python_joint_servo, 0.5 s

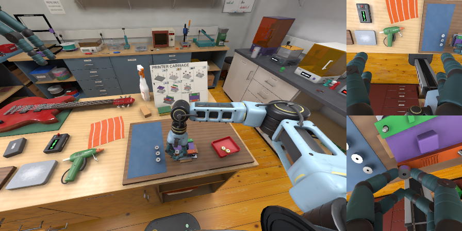R joints 81 35 -93 107 -83 84 2, 373 -70 951, -26 10 -96, -37 -93 0, 15, tips 18 -15 131, 19 16 131, -19 7 127, -19 -5 127. L joints 153 29 -139 59 -42 111 -75, 476 304 1351, 0 0 -100, 0 -100 0, 112, tips 19 66 131, 19 -66 131, -19 -66 131, -19 66 131. Torso joints 745. Base. Head -10 45. Camera 134 -13 1448, 69 -12 -71, -17 -98 0
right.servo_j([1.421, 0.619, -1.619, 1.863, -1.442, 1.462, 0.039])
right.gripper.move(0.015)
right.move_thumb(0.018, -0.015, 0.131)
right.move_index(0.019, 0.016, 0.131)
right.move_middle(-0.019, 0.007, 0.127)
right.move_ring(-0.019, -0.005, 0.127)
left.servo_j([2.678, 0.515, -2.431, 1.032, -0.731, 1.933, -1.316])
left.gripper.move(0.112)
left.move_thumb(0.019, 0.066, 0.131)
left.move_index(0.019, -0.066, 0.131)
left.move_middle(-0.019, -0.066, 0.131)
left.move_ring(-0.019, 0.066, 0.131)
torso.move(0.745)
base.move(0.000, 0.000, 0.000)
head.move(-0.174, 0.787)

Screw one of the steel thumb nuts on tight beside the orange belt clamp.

right.servo_j([1.411, 0.791, -1.637, 2.110, -1.727, 1.185, 1.430])
right.gripper.move(0.000)
right.move_thumb(0.018, -0.001, 0.125)
right.move_index(0.019, -0.005, 0.121)
right.move_middle(-0.019, -0.003, 0.122)
right.move_ring(-0.019, 0.005, 0.122)
left.servo_j([2.677, 0.513, -2.431, 1.029, -0.731, 1.934, -1.317])
